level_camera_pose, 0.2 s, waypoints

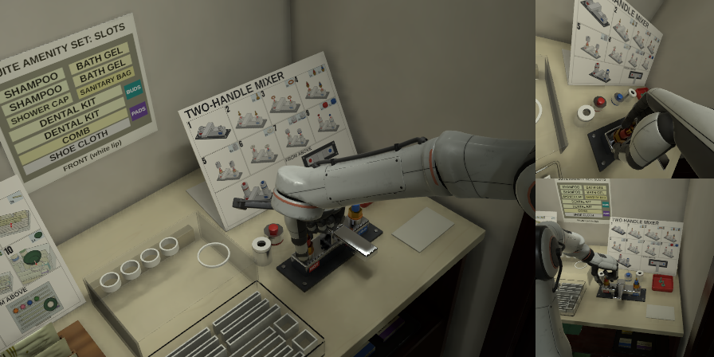R 31 884 845, 1 100 -1, 23 1 97, 21, tips 21 37 176, 21 97 178, 9 62 103, -14 57 94, -31 56 84. Base. Camera 964, -4 64 77, 100 6 0
R508721461501600499523501597021t500500500i500500500m500500500r500500500l500500500 B500500500

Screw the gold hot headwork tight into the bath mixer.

R508721461500600499486501599021i500499500m500500503l501499500
